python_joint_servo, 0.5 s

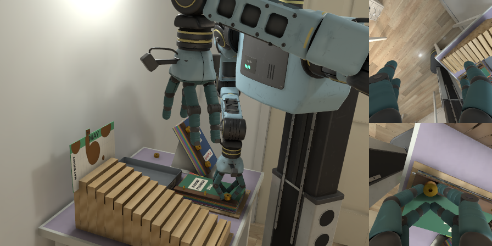R joints -28 38 -55 128 -5 -82 86, 104 -115 60, 0 1 -100, 93 -37 0, 18, tips 18 -17 131, 19 17 131, -19 6 128, -19 -8 128. L joints 98 58 -80 115 -79 103 -31, 415 218 443, 0 0 -100, 0 -100 0, 112, tips 19 66 131, 19 -66 131, -19 -66 131, -19 66 131. Torso joints 852. Base. Camera 681 778 663, -39 -86 -33, -92 40 6
right.servo_j([-0.495, 0.655, -0.968, 2.232, -0.087, -1.433, 1.492])
right.gripper.move(0.018)
right.move_thumb(0.018, -0.017, 0.131)
right.move_index(0.019, 0.017, 0.131)
right.move_middle(-0.019, 0.006, 0.128)
right.move_ring(-0.019, -0.008, 0.128)
left.servo_j([1.710, 1.015, -1.395, 2.007, -1.375, 1.806, -0.550])
left.gripper.move(0.112)
left.move_thumb(0.019, 0.066, 0.131)
left.move_index(0.019, -0.066, 0.131)
left.move_middle(-0.019, -0.066, 0.131)
left.move_ring(-0.019, 0.066, 0.131)
torso.move(0.852)
base.move(0.000, 0.000, 0.000)

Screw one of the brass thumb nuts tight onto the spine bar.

right.servo_j([-0.824, 0.346, -0.709, 2.204, -0.313, -1.374, 2.413])
right.gripper.move(0.004)
right.move_thumb(0.018, -0.010, 0.128)
right.move_index(0.019, 0.005, 0.127)
right.move_middle(-0.019, 0.005, 0.126)
right.move_ring(-0.019, -0.006, 0.127)
left.servo_j([1.710, 1.016, -1.395, 2.007, -1.376, 1.805, -0.551])
